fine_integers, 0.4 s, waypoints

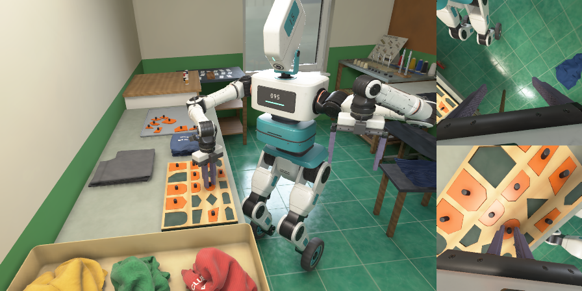R 519 -68 810, 0 0 -100, -100 9 0, 27. L 320 430 1015, 0 0 -100, -35 94 0, 128. Base. Camera 1216 702 1529, -62 -63 -46, -70 72 -4
51854,-6788,80959,-21168,23175,14,2651,32015,42972,101463,-5646,30903,21,12800,0,0,0

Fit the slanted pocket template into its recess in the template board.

51616,-7434,82958,-21360,23030,11,2651,32008,42972,101480,-5600,30882,12,12800,-65,-1,-1
